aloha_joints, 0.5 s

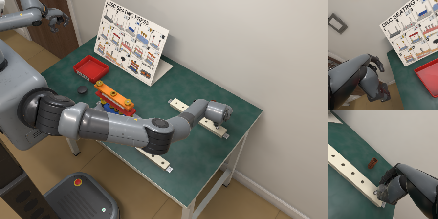R joints 52 64 -78 69 84 -23 8, 673 -415 71, 0 0 -100, 98 20 0, 20, tips 17 28 123, 25 64 125, 6 65 124, -13 42 57. L joints -20 72 6 119 45 -57 43, 491 468 204, 1 -1 -100, -97 -26 0, 19, tips 17 -22 108, 26 -70 109, 6 -44 75, -13 -40 67. Torso joints 730. Base. Camera -95 -816 1222, 44 43 -79, 69 -72 0
[-0.344, 1.249, 0.101, 2.081, 0.785, -0.990, 0.750, 0.19, 0.017, -0.022, 0.108, 0.026, -0.070, 0.109, 0.006, -0.044, 0.075, -0.013, -0.040, 0.067, 0.905, 1.117, -1.366, 1.203, 1.467, -0.395, 0.133, 0.21, 0.017, 0.028, 0.123, 0.025, 0.064, 0.125, 0.006, 0.065, 0.124, -0.013, 0.042, 0.057, 0.730, 0.000, 0.000, 0.000]

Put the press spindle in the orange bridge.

[-0.344, 1.249, 0.101, 2.081, 0.785, -0.990, 0.750, 0.20, 0.017, -0.022, 0.108, 0.026, -0.070, 0.109, 0.006, -0.044, 0.075, -0.013, -0.040, 0.066, 0.944, 1.222, -1.336, 1.331, 1.446, -0.470, 0.186, 0.06, 0.019, 0.046, 0.118, 0.024, 0.054, 0.122, 0.006, 0.057, 0.121, -0.013, 0.043, 0.056, 0.730, 0.000, 0.000, 0.000]
